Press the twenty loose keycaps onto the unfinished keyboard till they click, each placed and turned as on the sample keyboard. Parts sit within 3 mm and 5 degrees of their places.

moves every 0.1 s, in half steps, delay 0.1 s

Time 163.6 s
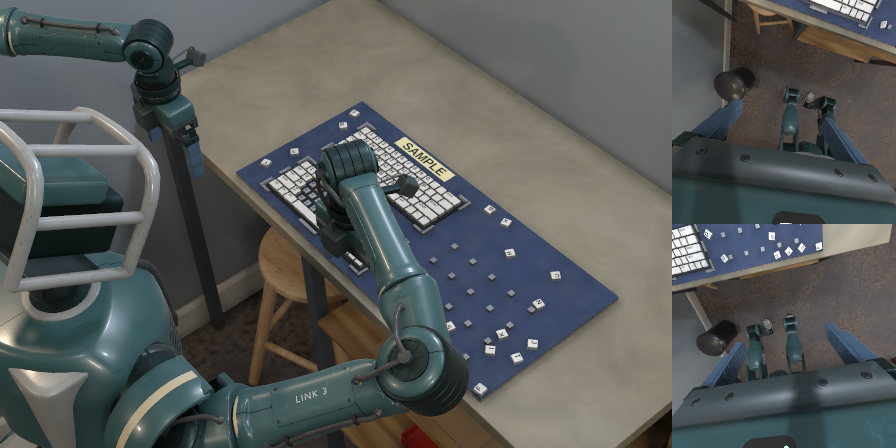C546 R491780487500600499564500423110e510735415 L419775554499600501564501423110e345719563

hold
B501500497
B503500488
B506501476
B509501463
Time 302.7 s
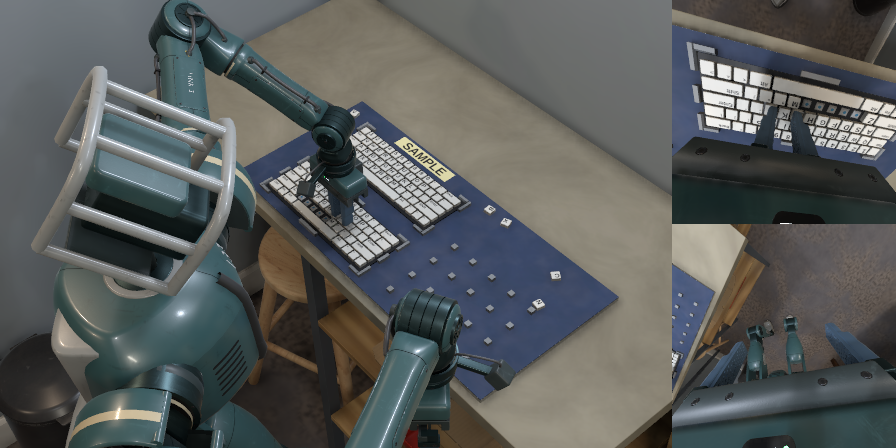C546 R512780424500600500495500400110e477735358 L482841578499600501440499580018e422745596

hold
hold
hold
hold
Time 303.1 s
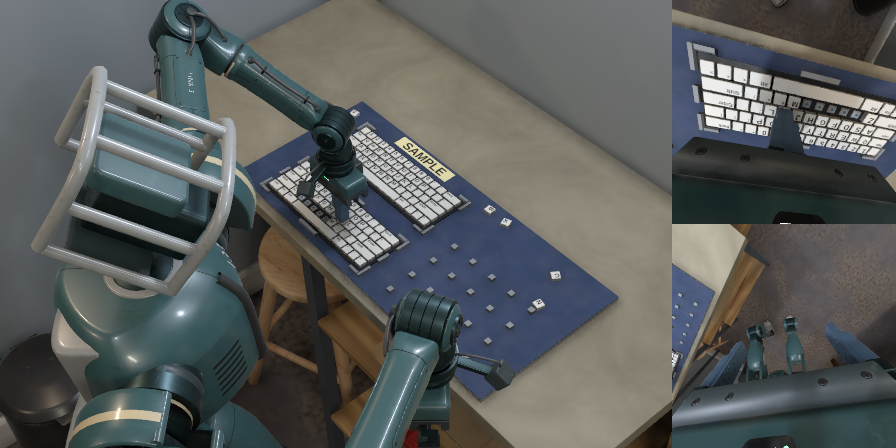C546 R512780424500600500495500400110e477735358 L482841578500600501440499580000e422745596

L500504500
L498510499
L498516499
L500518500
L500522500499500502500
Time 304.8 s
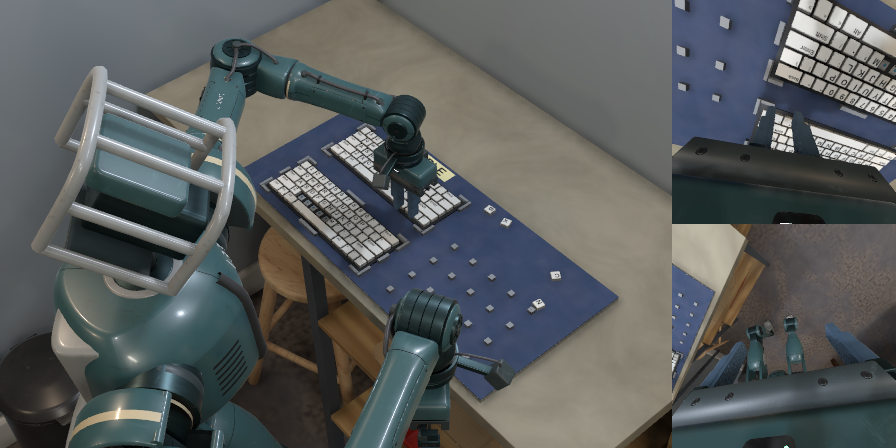C546 R512779424500600500495500400110e477735358 L518836575498600500427499568024e451777596

L637514490501480498500
L636518492501482498500
L614520492503486500500
L586518494503490500500
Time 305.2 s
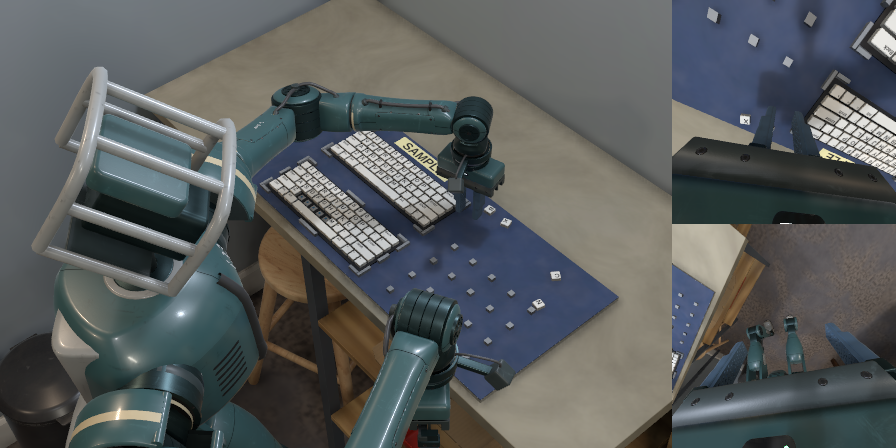C546 R512779424500600499495499400110e477735358 L546838573498600499418499557024e475788582

L554512498503494497500
L530508502503496497500
hold
hold
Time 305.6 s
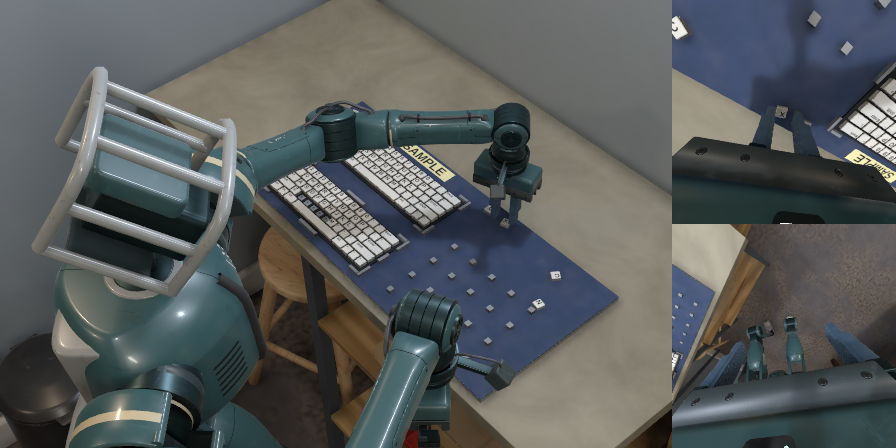C546 R512779424500600499495499400110e477735358 L556841572498600500416498554024e482789576

L502500501
hold
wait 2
L500512500
L500520500
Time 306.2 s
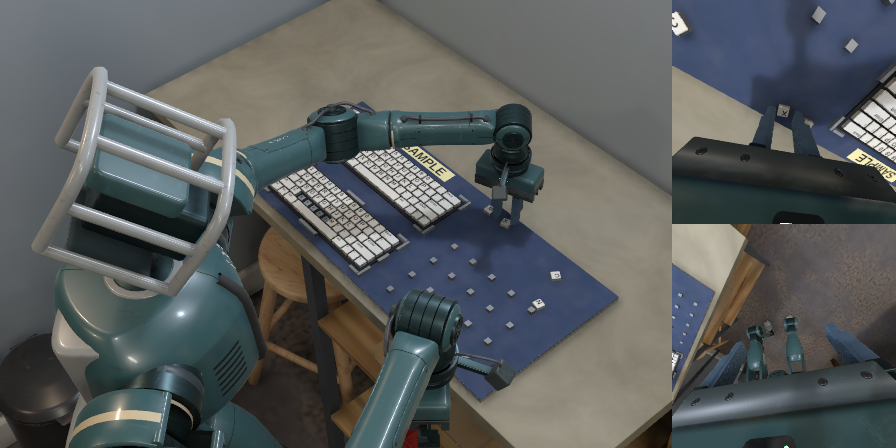C546 R512780424500600500495500400110e477735358 L556841572499600501416498554024e482789576

L500518500
L500508500
L499504502
hold
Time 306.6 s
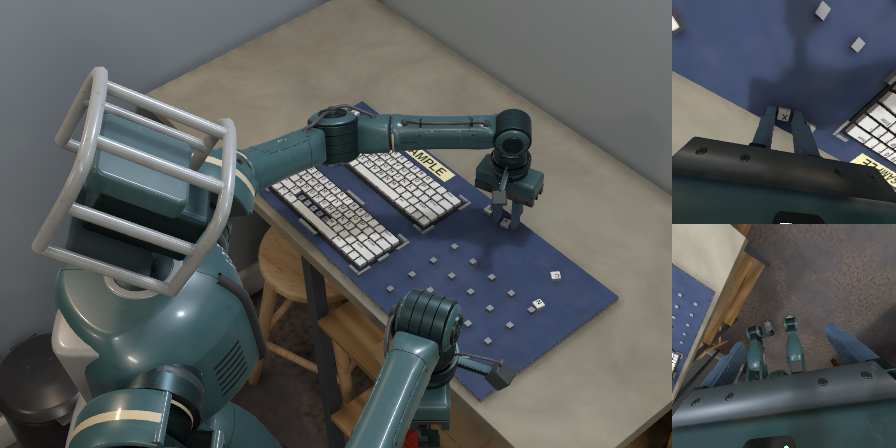C546 R512780424500600500495500400110e477735358 L556844572499600501416498554024e482790576

L500500500500500500489
L500500500
hold
L500500500500500500496
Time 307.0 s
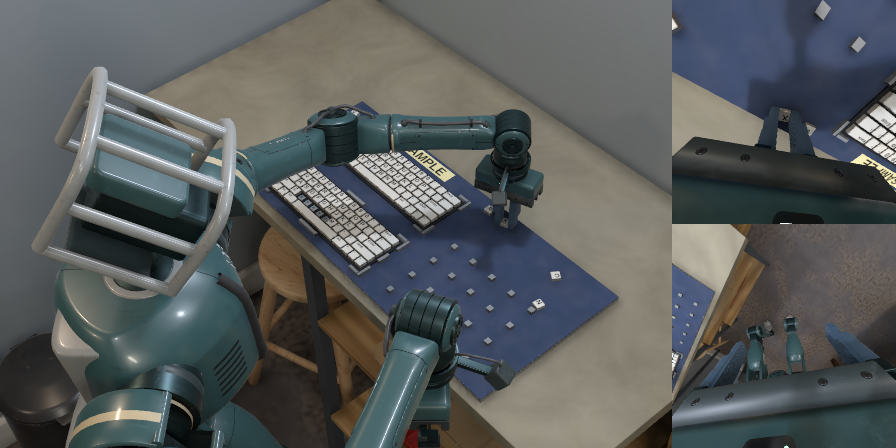C546 R512780424500600500495500400110e477735358 L556844572499600501416498554015e482790576

hold
hold
L500484500
L496470502
L472470508500502500500
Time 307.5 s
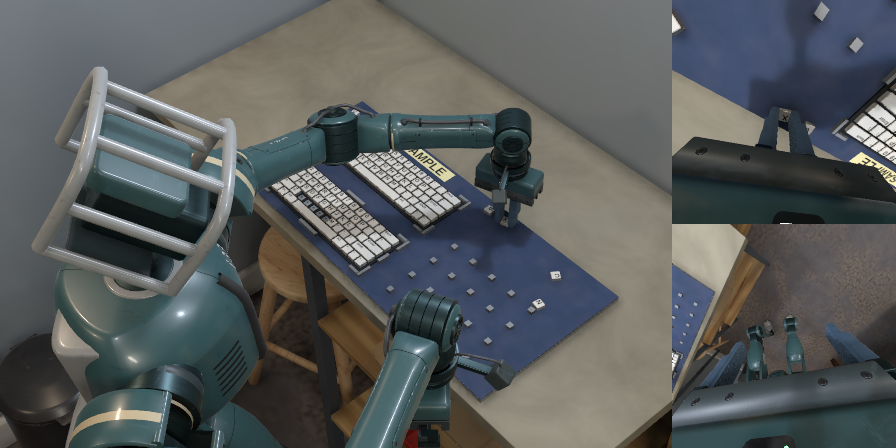C546 R512780424500600500495500400110e477735358 L556841572499600501416498554015e482789577

L443480515500506500500
L408484525500510500500
L387484528497512500500
L375484530499514502500
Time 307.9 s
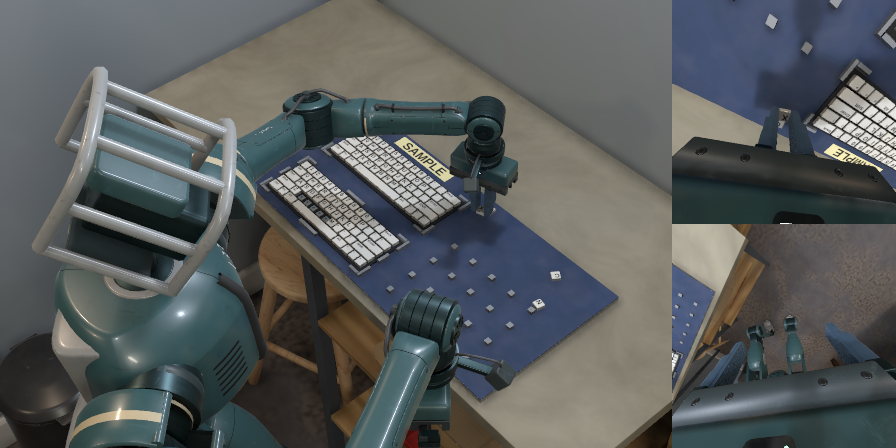C546 R512780424500600500495500400110e477735358 L539837577500600501419499559015e466786589

L373488532499514502500
L373492532499514502500
L375494530499514502500
L373498529499514502500e399378511
